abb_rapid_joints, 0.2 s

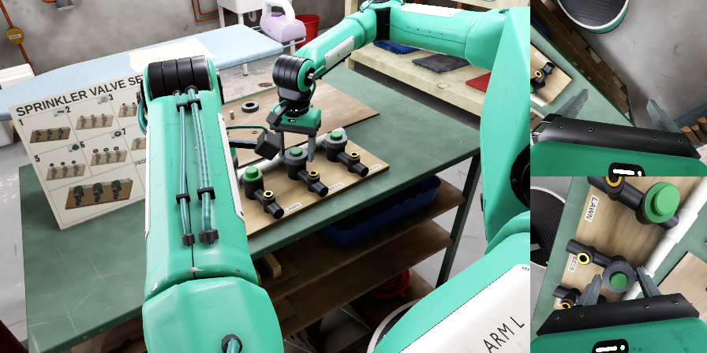R joints 86 39 -90 113 -95 88 -16, 522 -135 82, 1 0 -100, 100 0 1, 65. L joints 104 59 -87 115 103 -100 58, 500 286 240, 0 0 -100, 0 100 0, 110. Torso joints 516. Base. Camera 255 620 629, 34 -72 -61, -93 -37 -8
T_ROB_R: MoveAbsJ [86.0,38.8,-90.3,112.5,-94.8,88.2,-16.1], vmax, fine, tool0;
T_ROB_R: g_MoveTo 64.7;
T_ROB_L: MoveAbsJ [103.6,59.1,-86.7,115.5,102.8,-100.3,57.8], vmax, fine, tool0;
T_ROB_L: g_MoveTo 110.0;
Set_torso [515.7];
Set_base [0.0,0.0,0.0];

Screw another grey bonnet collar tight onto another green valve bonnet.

T_ROB_R: MoveAbsJ [87.6,38.9,-91.4,112.5,-93.4,87.4,-42.3], vmax, fine, tool0;
T_ROB_L: MoveAbsJ [104.1,58.9,-86.5,115.2,103.4,-100.8,57.8], vmax, fine, tool0;
Set_torso [510.1];
